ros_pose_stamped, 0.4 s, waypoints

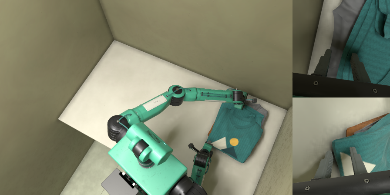R 420 -94 52, 65 24 -72, 72 13 69, 34. L 793 -91 65, 41 -15 -90, -88 -33 -35, 39. Base. Camera -40 -313 1792, 23 39 -89, 69 -71 -13
right_pose: {position: {x: 0.4202, y: -0.0937, z: 0.0525}, orientation: {x: 0.578, y: 0.726, z: 0.317, w: 0.195}}
right_gripper: {position: 0.0343}
left_pose: {position: {x: 0.7934, y: -0.0909, z: 0.0645}, orientation: {x: -0.785, y: 0.577, z: -0.216, w: 0.062}}
left_gripper: {position: 0.0394}
base: {forward: 0.0000, left: 0.0000, turn_left: 0.000}

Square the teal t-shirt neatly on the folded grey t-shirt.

right_pose: {position: {x: 0.4190, y: -0.0942, z: 0.0537}, orientation: {x: 0.579, y: 0.726, z: 0.316, w: 0.194}}
right_gripper: {position: 0.0398}
left_pose: {position: {x: 0.7927, y: -0.0907, z: 0.0581}, orientation: {x: -0.785, y: 0.577, z: -0.216, w: 0.064}}
left_gripper: {position: 0.0399}
base: {forward: 0.0000, left: 0.0001, turn_left: 0.000}
